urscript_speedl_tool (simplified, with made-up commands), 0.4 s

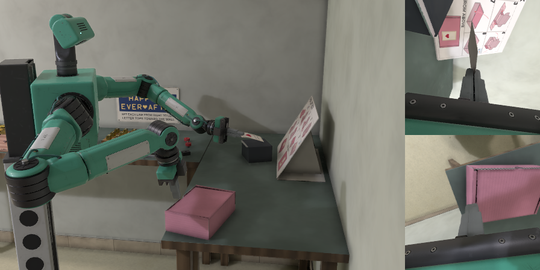R -85 567 1274, 14 96 23, 21 -26 94, 0. L 159 571 1896, 86 9 -50, 9 -100 -3, 0. Base. Camera 714, 0 29 96, 100 1 0

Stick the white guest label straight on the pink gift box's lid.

right: speedl(in_tool([0.000, 0.000, 0.000, 0.00, 0.00, 0.00]), a=5)
right: rq_move(255)
left: speedl(in_tool([-0.207, 0.008, 0.101, 0.01, -0.20, 0.00]), a=5)
left: rq_move(255)
set_base([0.000, 0.000, 0.000])
